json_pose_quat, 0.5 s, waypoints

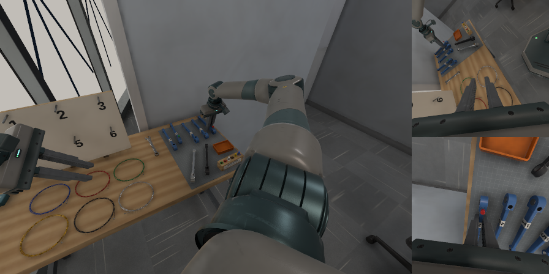R 456 -839 18, 22 -14 -97, 54 84 0, 9. L 518 -215 252, -16 -57 -81, -56 73 -40, 24. Camera 94 -81 625, 35 -69 -63, -89 -45 0
{"right": {"position": [0.456, -0.839, 0.018], "rotation": [0.125, 0.281, 0.951, -0.035], "gripper": 0.009}, "left": {"position": [0.518, -0.215, 0.252], "rotation": [0.161, 0.256, -0.915, 0.265], "gripper": 0.024}}

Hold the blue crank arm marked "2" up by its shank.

{"right": {"position": [0.459, -0.773, 0.095], "rotation": [0.103, 0.364, 0.926, 0.006], "gripper": 0.000}, "left": {"position": [0.489, -0.279, 0.239], "rotation": [0.226, 0.364, -0.821, 0.376]}}
